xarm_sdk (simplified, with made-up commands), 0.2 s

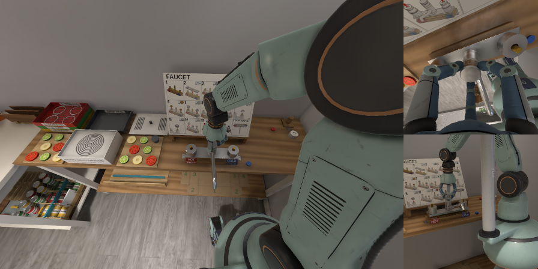R 358 114 137, -1 0 -100, -86 -52 1, 32, tips 0 -23 146, 20 12 145, -22 12 146. Base. Camera 43 202 689, 56 -7 -82, -12 -99 0
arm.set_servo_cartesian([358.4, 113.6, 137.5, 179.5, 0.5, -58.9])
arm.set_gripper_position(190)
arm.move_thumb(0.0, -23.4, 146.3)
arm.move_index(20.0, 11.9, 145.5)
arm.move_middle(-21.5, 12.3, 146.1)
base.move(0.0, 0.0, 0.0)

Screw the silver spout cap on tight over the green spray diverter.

arm.set_servo_cartesian([358.5, 113.8, 137.6, 179.4, 0.4, -58.8])
arm.set_gripper_position(164)
arm.move_thumb(0.0, -24.5, 146.2)
arm.move_index(21.1, 12.1, 145.5)
arm.move_middle(-22.6, 12.3, 146.1)
base.move(-0.1, -0.1, 0.0)
